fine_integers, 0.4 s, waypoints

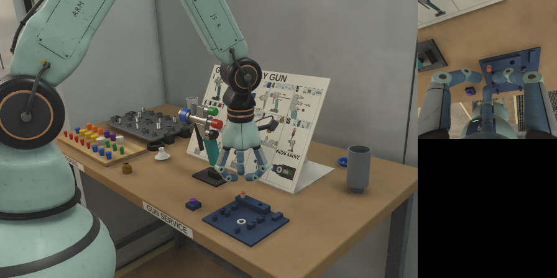R 369 -117 852, 0 5 -100, -70 -71 -3, 21, tips 0 -19 132, 16 9 133, -16 9 132. Base. Camera -231 -690 1268, 62 70 -35, 73 -68 -7
36863,-11732,85195,-28682,11719,224,2101,0,-1861,13246,1576,942,13267,-1607,926,13247,0,0,0

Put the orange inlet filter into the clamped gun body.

36804,-11952,81809,-29319,11239,12,2099,0,-1865,13248,1589,953,13278,-1626,940,13261,0,-6,0
